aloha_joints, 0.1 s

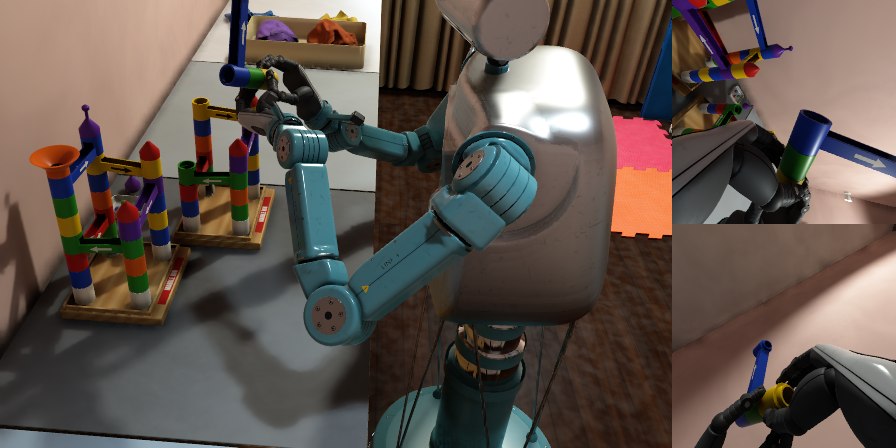R joints 25 25 -34 121 68 25 13, 495 -72 1142, 46 81 35, 44 -55 71, 33, tips 15 22 124, 21 70 125, 4 70 126. L joints 48 19 -39 124 35 -46 151, 507 -48 1145, 15 -89 42, -79 14 60, 31, tips 15 -23 124, 22 -69 125, 5 -69 125. Torso joints 255. Base. Camera 173 1119 1663, 12 -81 -57, -98 -18 4
[0.841, 0.338, -0.676, 2.162, 0.602, -0.799, 2.629, 0.32, 0.015, -0.023, 0.124, 0.022, -0.069, 0.125, 0.005, -0.069, 0.125, 0.445, 0.438, -0.593, 2.105, 1.192, 0.431, 0.229, 0.35, 0.015, 0.022, 0.124, 0.021, 0.070, 0.125, 0.004, 0.070, 0.126, 0.255, 0.000, 0.000, 0.000]

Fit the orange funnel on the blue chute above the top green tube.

[0.842, 0.337, -0.676, 2.162, 0.602, -0.799, 2.629, 0.17, 0.019, -0.056, 0.112, 0.021, -0.047, 0.117, 0.004, -0.059, 0.122, 0.444, 0.438, -0.593, 2.105, 1.192, 0.430, 0.229, 0.18, 0.016, 0.032, 0.122, 0.021, 0.063, 0.124, 0.004, 0.066, 0.124, 0.255, 0.000, 0.000, 0.000]
